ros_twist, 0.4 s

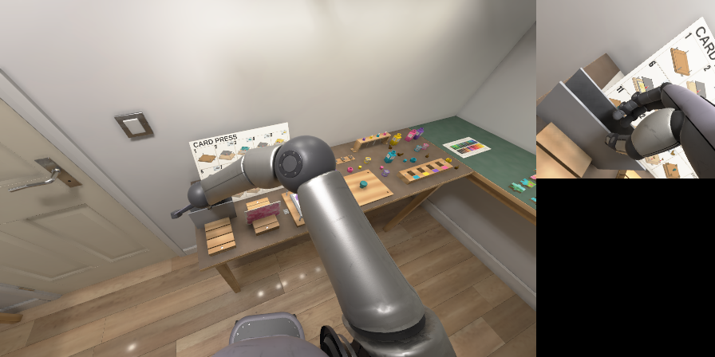R 502 173 949, 0 0 -100, 97 26 0, 17, tips 12 25 104, 20 54 106, 5 55 105, -8 34 55. Base. Head -5 49. Camera 129 -7 1495, 66 -6 -75, -9 -100 0

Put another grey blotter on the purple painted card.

twist: {linear: {x: 0.001, y: -0.001, z: -0.037}, angular: {x: 0.00, y: 0.00, z: 0.00}}
gripper: {position: 0.017}
thumb: {thumb_x: 0.000, thumb_y: 0.000, thumb_z: 0.000}
index: {index_x: 0.000, index_y: 0.000, index_z: 0.000}
middle: {middle_x: 0.000, middle_y: 0.000, middle_z: 0.000}
ring: {ring_x: 0.000, ring_y: 0.000, ring_z: 0.000}
cmd_vel: {linear: {x: 0.000, y: 0.000}, angular: {z: 0.000}}
head: {pan: 0.00, tilt: 0.00}
